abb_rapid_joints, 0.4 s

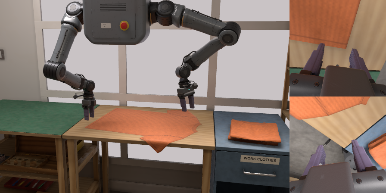R joints -32 75 -28 131 -53 -55 64, 110 -373 990, -4 -18 -98, 80 -59 7, 59. L joints -35 12 0 107 -27 -70 -65, 194 262 870, 0 0 -100, -99 14 0, 56. Torso joints 750. Base. Camera -1603 -454 1478, 95 19 -24, 19 -98 0
T_ROB_R: MoveAbsJ [-32.4,75.1,-27.7,131.1,-53.1,-54.9,63.5], vmax, fine, tool0;
T_ROB_R: g_MoveTo 59.0;
T_ROB_L: MoveAbsJ [-35.3,11.6,-0.4,107.5,-27.2,-69.7,-65.3], vmax, fine, tool0;
T_ROB_L: g_MoveTo 56.2;
Set_torso [750.1];
Set_base [0.0,0.0,0.0];

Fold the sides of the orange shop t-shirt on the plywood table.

T_ROB_R: MoveAbsJ [-32.8,67.2,-36.9,125.4,-30.7,-57.2,29.3], vmax, fine, tool0;
T_ROB_R: g_MoveTo 51.0;
T_ROB_L: MoveAbsJ [-34.6,12.7,-1.8,105.3,-25.7,-68.1,-65.3], vmax, fine, tool0;
T_ROB_L: g_MoveTo 48.2;
